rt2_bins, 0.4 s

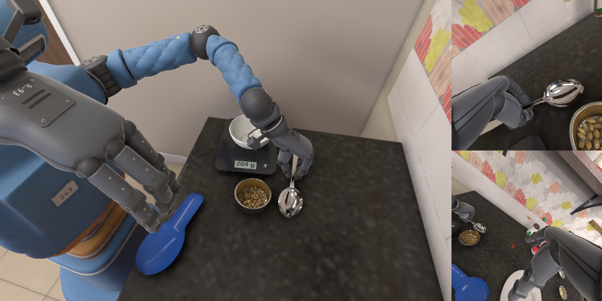R 540 -113 327, 0 0 -100, 100 0 0, 96, tips 17 -13 122, 29 106 124, 6 107 125, -18 107 121. L 720 194 22, 2 -10 -99, -99 -17 0, 0, tips 17 -40 122, 24 -53 124, 6 -51 123, -13 -54 120. Camera 720 -222 549, -28 62 -74, 94 34 -6

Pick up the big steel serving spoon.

0 128 128 128 128 128 128 0 128 128 128 128 128 128 128 128 128 128 128 128 128 128 128 128 128 128 204 128 138 130 129 118 129 128 117 129 127 120 128
